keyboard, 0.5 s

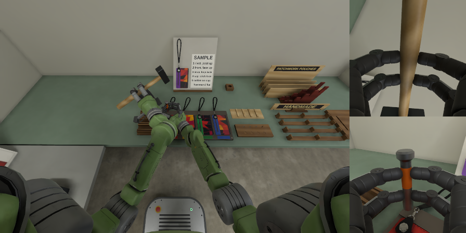R -48 615 520, -57 -2 82, 82 0 57, 7, tips 18 -13 130, 18 10 130, -18 11 130, -18 -12 131. L -155 436 467, -47 -1 88, -38 -90 -21, 16, tips 18 17 128, 18 -15 129, -18 -15 129, -18 14 129. Base. Head 0 54. Camera 1532, 0 81 59, 100 0 0

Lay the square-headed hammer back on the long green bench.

R> f4 w6 x7 L> f3 w6 x15 B 92 0 0.1
